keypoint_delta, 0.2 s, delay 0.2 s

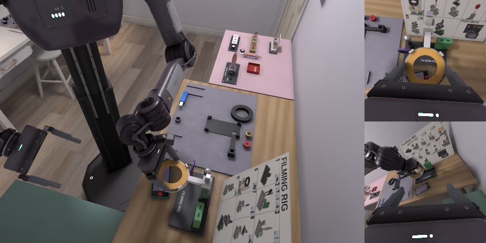R -290 542 324, 87 50 -7, -30 39 -87, 110. L -20 664 367, 50 86 -12, -27 2 -96, 101. Base. Camera 833, 2 75 66, 100 -3 0

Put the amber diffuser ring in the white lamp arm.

R500500500500500500500500500 L499500500499500492503500510 B500500500
